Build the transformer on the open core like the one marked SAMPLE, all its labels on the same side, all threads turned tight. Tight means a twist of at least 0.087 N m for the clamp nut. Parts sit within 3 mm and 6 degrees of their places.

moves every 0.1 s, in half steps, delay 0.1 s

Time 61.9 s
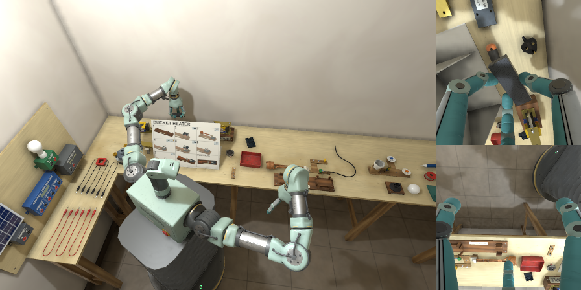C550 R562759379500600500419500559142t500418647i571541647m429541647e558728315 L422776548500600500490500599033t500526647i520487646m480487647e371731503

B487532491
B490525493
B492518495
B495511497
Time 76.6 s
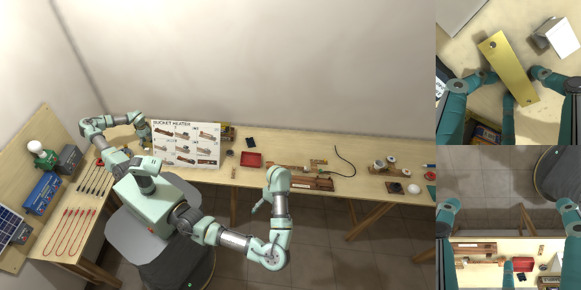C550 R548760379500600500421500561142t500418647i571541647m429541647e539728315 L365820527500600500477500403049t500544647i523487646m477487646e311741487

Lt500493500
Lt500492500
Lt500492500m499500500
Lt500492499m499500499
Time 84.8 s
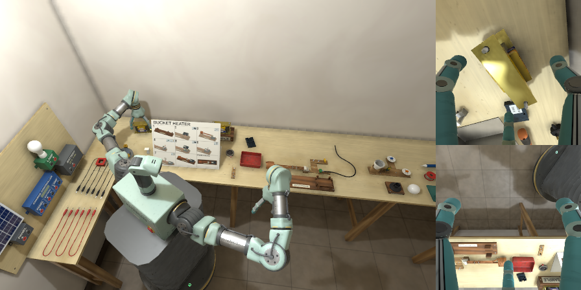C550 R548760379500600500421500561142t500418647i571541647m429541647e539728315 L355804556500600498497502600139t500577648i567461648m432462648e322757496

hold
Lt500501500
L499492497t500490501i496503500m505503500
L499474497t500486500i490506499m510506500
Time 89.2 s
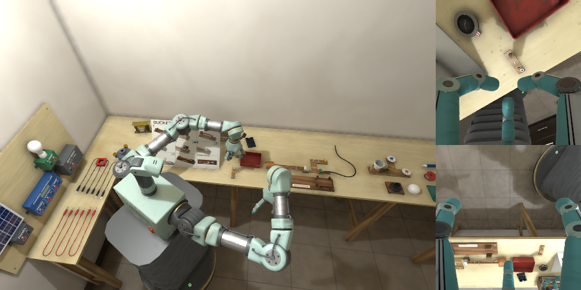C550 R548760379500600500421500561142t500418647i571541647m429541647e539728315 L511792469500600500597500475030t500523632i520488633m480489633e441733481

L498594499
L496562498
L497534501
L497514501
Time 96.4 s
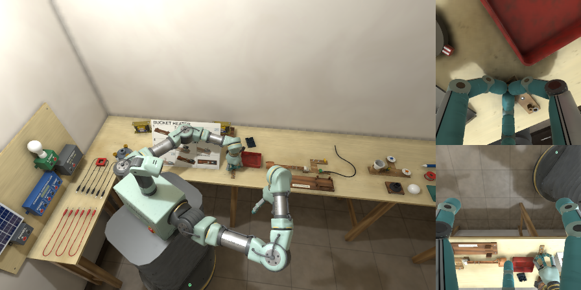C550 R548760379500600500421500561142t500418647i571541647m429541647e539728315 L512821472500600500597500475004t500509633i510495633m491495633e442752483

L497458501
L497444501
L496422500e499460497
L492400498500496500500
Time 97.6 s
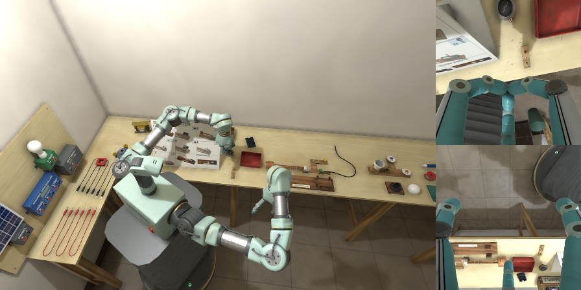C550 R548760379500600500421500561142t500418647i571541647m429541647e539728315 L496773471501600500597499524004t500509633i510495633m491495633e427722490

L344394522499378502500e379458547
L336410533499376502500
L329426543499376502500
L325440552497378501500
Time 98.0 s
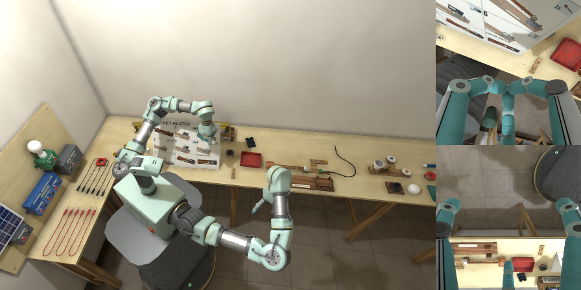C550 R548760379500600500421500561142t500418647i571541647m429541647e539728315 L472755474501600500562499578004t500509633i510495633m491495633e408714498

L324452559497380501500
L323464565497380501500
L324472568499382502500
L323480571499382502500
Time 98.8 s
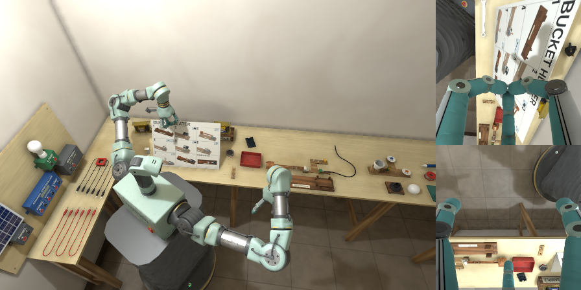C550 R548760379500600500421500561142t500418647i571541647m429541647e539728315 L418744494501600500441500581004t500509633i510495633m491495633e354715503

L330506584500384500500e355518438
L333512587500382500500e373526440
L335522592500382500500
L339532597499380502500
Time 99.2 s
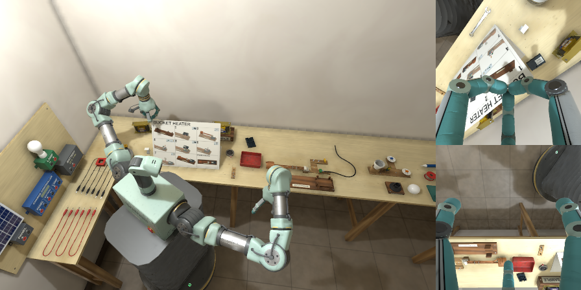C550 R548760379500600500421500561142t500418647i571541647m429541647e539728315 L391745508501600500405501530004t500509633i510495633m491495633e329717493

L348544603499380502500
L357556607499378502500
L371572614499378502500i494501497
L383586617501380503500
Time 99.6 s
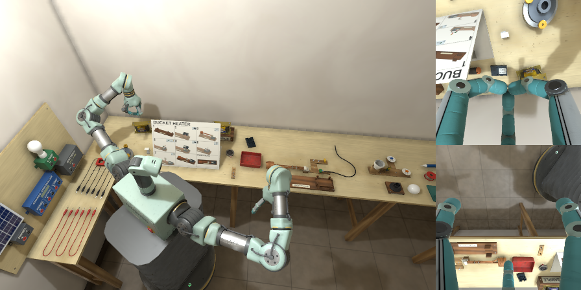C550 R548760379500600500421500561142t500418647i571541647m429541647e539728315 L367751524501600499406501465004t500509633i510495633m491495633e316726487

L395600621501384503500
L406610619501388503500
L418622609501400503500i495503496
L432628594501414503500
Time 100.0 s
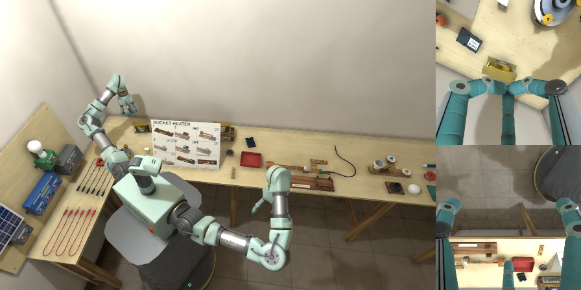C550 R548760379500600500421500561142t500418647i571541647m429541647e539728315 L349766542501600499446500416004t500509633i509493633m491495633e314736489

L450628569503436504500
L467620546504458502500
L483600527504476502500
L492578512
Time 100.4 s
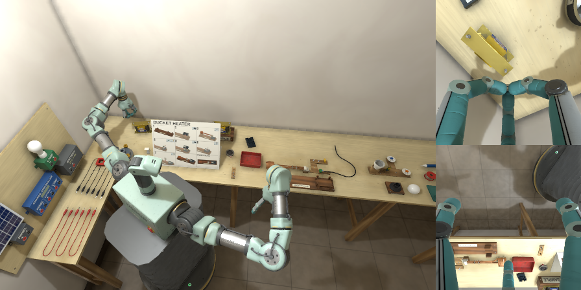C550 R548760379500600500421500561142t500418647i571541647m429541647e539728315 L340786555500600499484499401004t500509633i509493633m491495633e316742491

L497546505i496504496
L500522500
hold
hold
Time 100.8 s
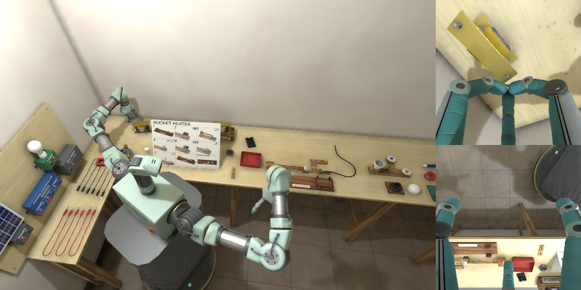C550 R548760379500600500421500561142t500418647i571541647m429541647e539728315 L339797557500600500490500401004t500509633i509494633m491495633e315745491

L501498498
hold
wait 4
L502496496
hold
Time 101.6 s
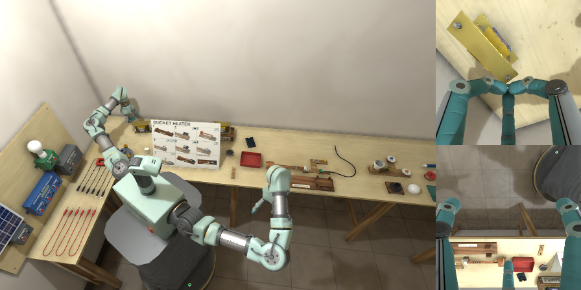C550 R548760379500600500421500561142t500418647i571541647m429541647e539728315 L339797557500600500489500401004t500509633i509494633m491495633e315746491

hold
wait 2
L499502497
L500506496501500498500i496505497m505503496
L500514496
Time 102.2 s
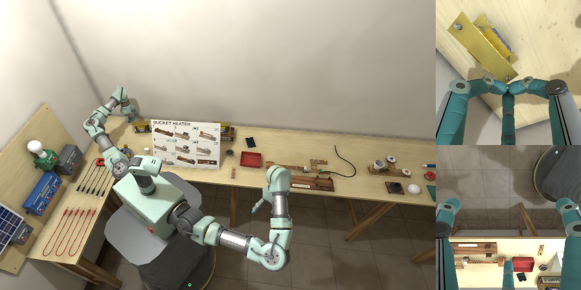C550 R548760379500600500421500561142t500418647i571541647m429541647e539728315 L339797557500600500489500401004t500509633i509494633m491495633e315746491

L500518496
L499518497
L498514499
L500512500
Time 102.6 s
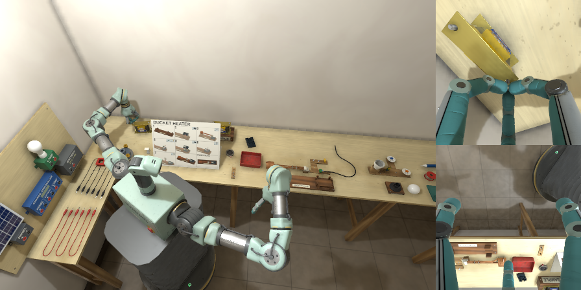C550 R548760379500600500421500561142t500418647i571541647m429541647e539728315 L339800557501600500489500401004t500509633i510495633m491495632e315747491

L500510500
L501510498
L499508497
L499508497
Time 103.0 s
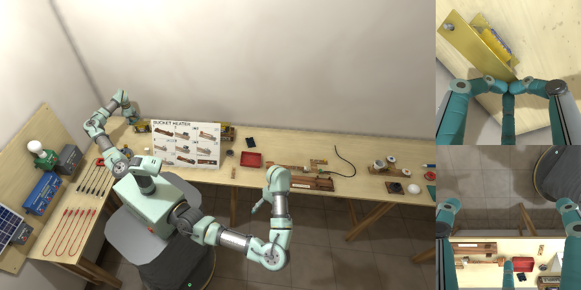C550 R548760379500600500421500561142t500418647i571541647m429541647e539728315 L340803557501600500489500401004t500509633i510495633m491495632e315747491

L499506497
Li495502496m502501499
hold
hold
L498502499500548500500
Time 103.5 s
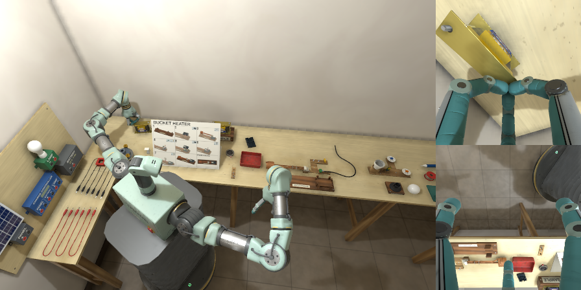C550 R548760379500600500421500561142t500418647i571541647m429541647e539728315 L340803557501600500489500401001t500509632i509496632m494496630e314747491

L498502499502598501500
L498502499502642501500
L500502500502660501500
L500502500501664503500e507490503
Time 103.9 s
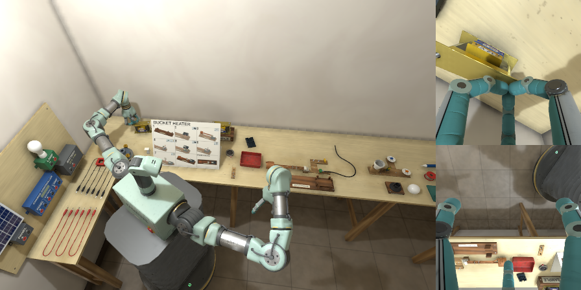C550 R548760379500600500421500561142t500418647i571541647m429541647e539728315 L340803556501600500444501417001t500509632i509496632m494497630e314748490

L502502501499666502500
L502502501500666500500
L504502500500666500500t500497499i496501498
L504502500500666500500
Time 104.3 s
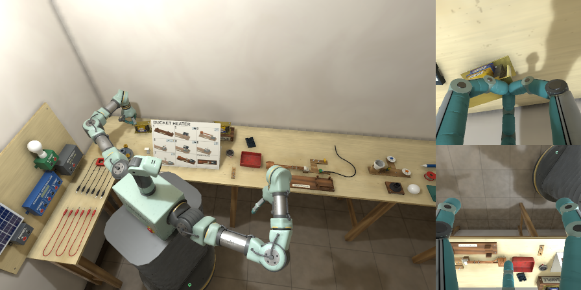C550 R548760379500600500421500561142t500418647i571541647m429541647e539728315 L339804557500600500400500492001t500510632i509496632m494497629e315746491

L505502498502666501500
L505502498502666501500
L504502495500666500500
L504500495500666500500
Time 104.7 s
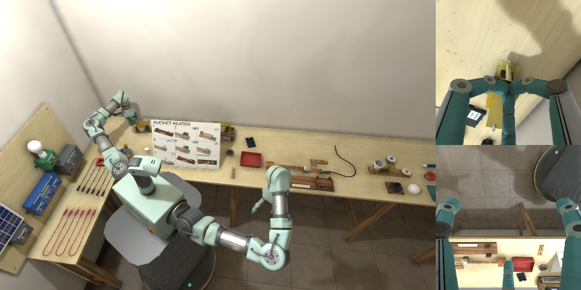C550 R548760379500600500421500561142t500418647i571541647m429541647e539728315 L339804557500600501431500572001t500510633i509496632m494497629e315746491

L505500494500666500500
L505502494500666500500e503492499
L503502493500666500500
L502502492500666500500
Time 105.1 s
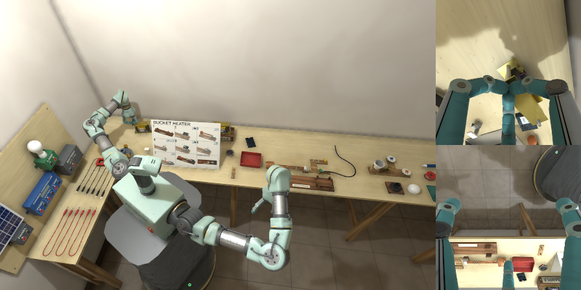C550 R548760379500600500421500561142t500418647i571541647m429541647e539728315 L340804557501600500513500599001t500510633i509496632m494497629e314746491

L502502492500666500500t500496498m500501501
L501502494500666500500
L499502493500664500500
L498502495500664500500i494502497
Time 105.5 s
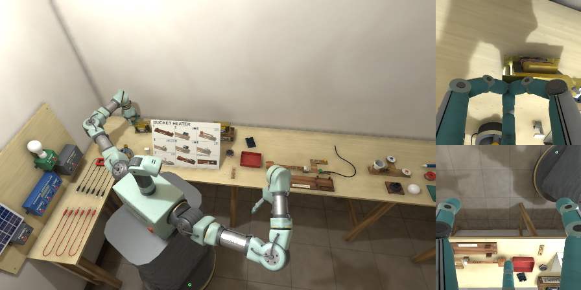C550 R548760379500600500421500561142t500418647i571541647m429541647e539728315 L340804557501600500586499551002t500509633i510496633m494497629e315745491

L498502495502664501500
L498502495502666501500m501501500
L495502496502666501500
L495502496499666502500
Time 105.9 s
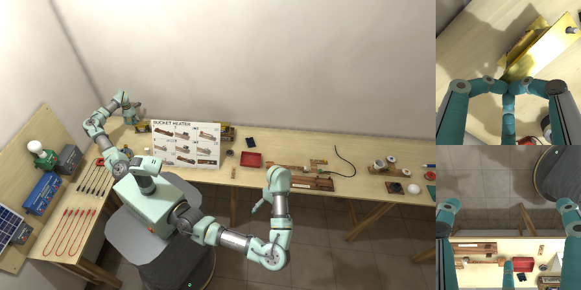C550 R548760379500600500421500561142t500418647i571541647m429541647e539728315 L340803557501600501594500466001t500509633i509495633m494497630e314745490

L495502497499656502500
L496502498499616502500
hold
hold
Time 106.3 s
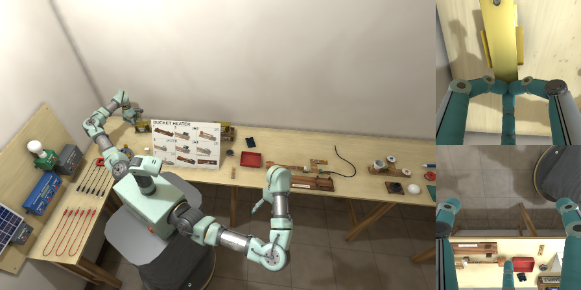C550 R548760379500600500421500561142t500418647i571541647m429541647e539728315 L340803556500600500543500410001t500509633i509495633m494497630e314745490

L496502498500508500500
hold
hold
hold
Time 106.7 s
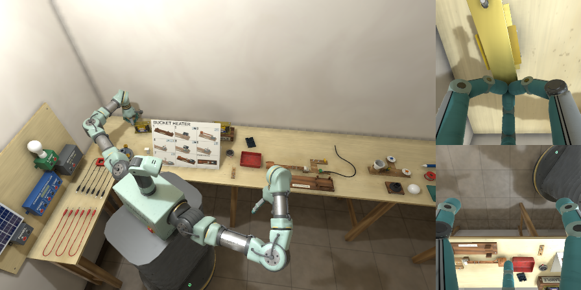C550 R548760379500600500421500561142t500418647i571541647m429541647e539728315 L340803556500600500536500407001t500509633i509495633m494497630e314745490

Lt500498499i497501498m501500500
L499502497500490500500t500499500i499500500m501500500
L499502497500450500500t500502500i501499500m499499500
L499502497498402499500t500503500i503498500m497499500
L496502498498364499500t500505500i504498500m496498501
L496502498498346499500m496498501
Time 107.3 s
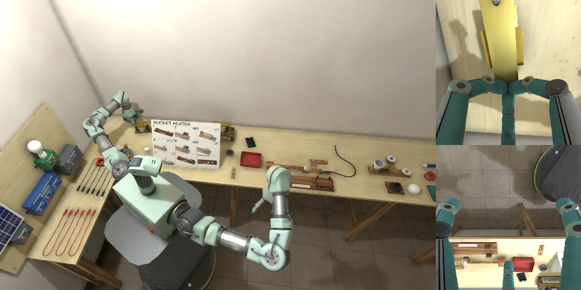C550 R548760379500600500421500561142t500418647i571541647m429541647e539728315 L340804556500600501554500416003t500510633i510494633m494496629e314745490

L499500497500342500500m495498502e504496502
L499500497500340500500m495498502
L499498497500340500500m495498503
L499496497500340500500m498499502
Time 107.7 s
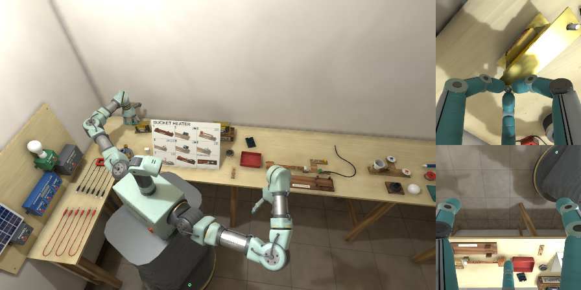C550 R548760379500600500421500561142t500418647i571541647m429541647e539728315 L340804557500600500599500484010t500514633i513493633m491495629e314745491

L499496497500340500500m499499502
L499498497500340500500
L501498498500340500500
L501498498500340500500m500499501
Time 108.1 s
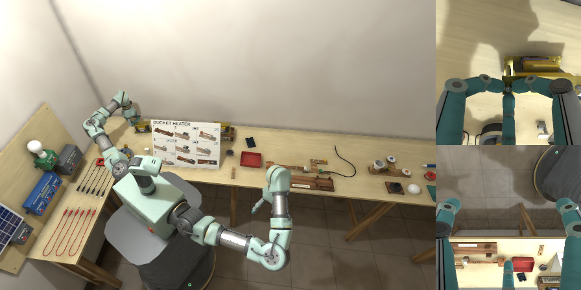C550 R548760379500600500421500561142t500418647i571541647m429541647e539728315 L340804556500600500575500566012t500514633i513493633m488494631e314746491

L501496498500340500500
L499498497500340500500
L499496497500340500500
L499498497500340500500e503498499
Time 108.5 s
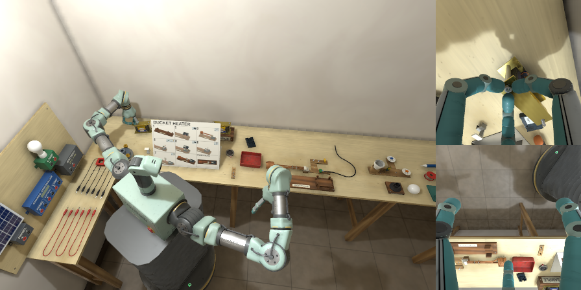C550 R548760379500600500421500561142t500418647i571541647m429541647e539728315 L340804557500600500498500600013t500514633i513493633m488493632e314747491

L499496497500340500500
L501498498500342500500
L501496498501342498500
L501498498501340498500
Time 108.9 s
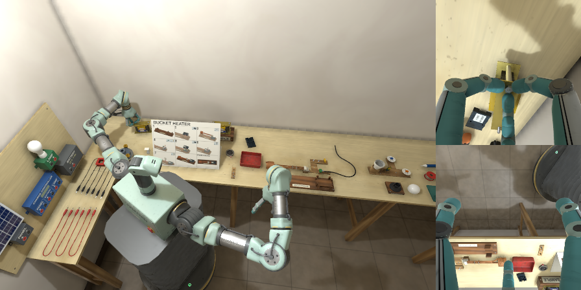C550 R548760379500600500421500561142t500418647i571541647m429541647e539728315 L340804556500600500422500563013t500514633i513493633m488493632e314747491

L499498497500340500500
L499498497498340499500
L499498497498340499500
L501498498500348500500
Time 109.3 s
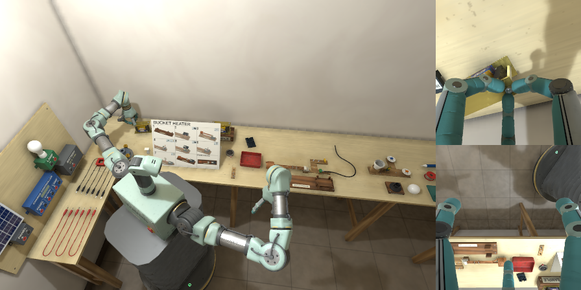C550 R548760379500600500421500561142t500418647i571541647m429541647e539728315 L340804556500600500402500481013t500514633i513493633m488493632e314748490

L501496498500388500500
L499496497500436500500
hold
hold
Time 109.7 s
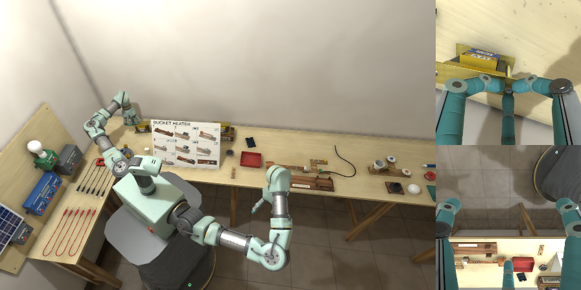C550 R548760379500600500421500561142t500418647i571541647m429541647e539728315 L340804556500600500436500424013t500514633i513493633m488493632e314748491

hold
hold
L501496498
L501494498
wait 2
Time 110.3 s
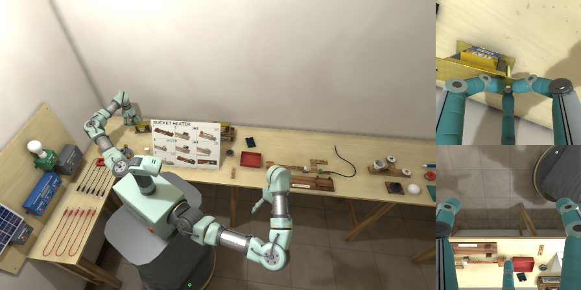C550 R548760379500600500421500561142t500418647i571541647m429541647e539728315 L340804556500600500438500422013t500514633i513493633m488493632e314748491

hold
L498496499
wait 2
L498496499500504500500t500495500i495502500m504503501
L498496499500514500500
Re501500503 L498496499500556500500t500495500i495503500m504503500e504490502
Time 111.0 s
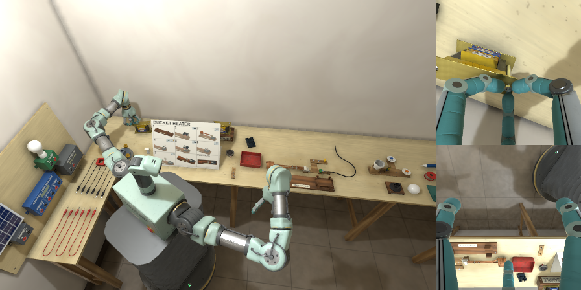C550 R548760379500600500421500561142t500418647i571541647m429541647e539728315 L340804557500600500437500422011t500513633i512493633m488493633e314748491

L499498497500600500500t500500499i495503499m505503499
L498498499502636501500t500498498i497502497m503502497
L499500497500652500500t500496497i495503495m505503496
L499500497500656500500
